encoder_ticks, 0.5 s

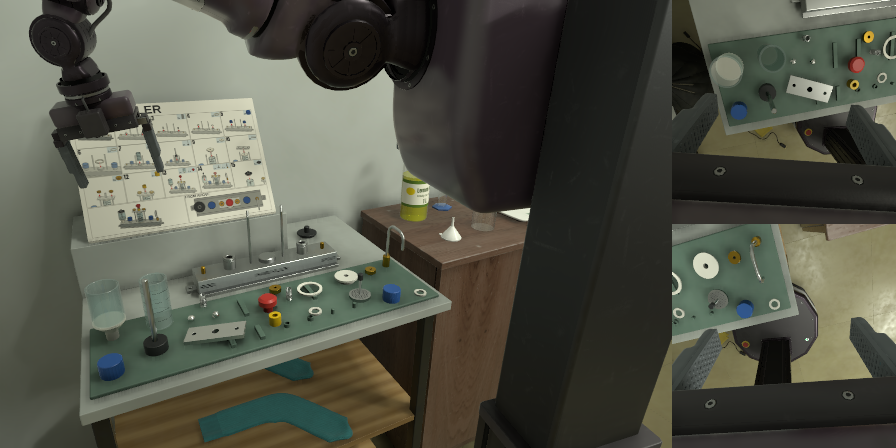R joints 148 8 -147 116 -29 36 -172, 433 -90 327, 0 0 -100, 0 -100 0, 110. L joints 24 112 -30 105 -69 26 98, 379 499 325, 15 -17 -97, -6 -99 16, 110. Torso joints 841. Camera -404 382 531, 88 -28 -39, -31 -95 1
3733,2144,379,3368,1714,2459,87,110,2316,3320,1705,3239,1262,2345,3157,110,841

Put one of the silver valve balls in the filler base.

3734,2145,379,3368,1714,2461,86,110,2566,3184,1436,3236,1254,2290,3041,110,840
